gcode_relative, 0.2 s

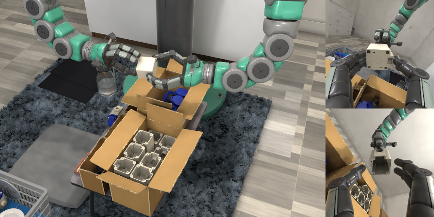R 598 -5 591, 19 98 -7, 34 0 94, 65, tips 0 -41 145, 12 40 146, -12 40 146. L 600 52 591, 0 -100 0, -94 0 34, 53, tips 0 35 145, 12 -35 147, -12 -35 146. Camera 1454 277 1236, -72 -17 -68, -21 98 -2

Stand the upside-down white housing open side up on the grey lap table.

T1 G91 G1 X1.8 Y15.7 Z-1.9 A0.0 B0.0 C-0.3 S64.8
T2 G91 G1 X0.0 Y-0.4 Z0.8 A0.0 B0.0 C0.0 S38.0
